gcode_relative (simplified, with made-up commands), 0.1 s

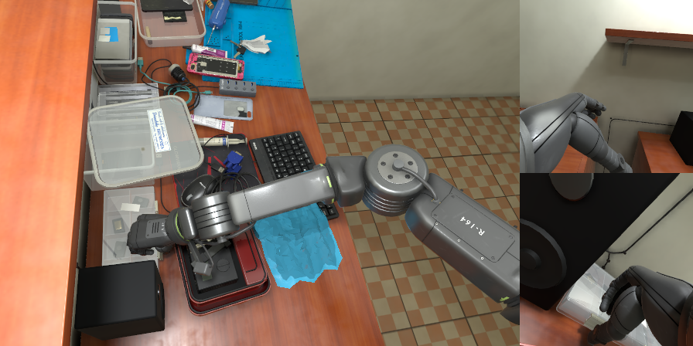R 626 -485 31, 19 -2 -98, 97 -12 20, 18, tips 8 -1 104, 17 28 87, 4 32 88, -9 30 85, -17 32 79. L 456 -35 256, 40 -63 -66, -90 -41 -16, 81, tips 13 10 103, 18 -89 104, 3 -89 105, -11 -90 102, -24 -88 86. Camera 548 -256 725, -22 -47 -85, -97 17 16

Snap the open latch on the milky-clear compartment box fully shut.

T1 G91 G1 X-0.4 Y0.3 Z-0.1 A0.0 B0.0 C0.0 S11.9
T1 M100 (thumb) -0.1 2.0 0.4
T1 M100 (index) 0.1 1.6 1.4
T2 G91 G1 X-0.2 Y0.3 Z0.1
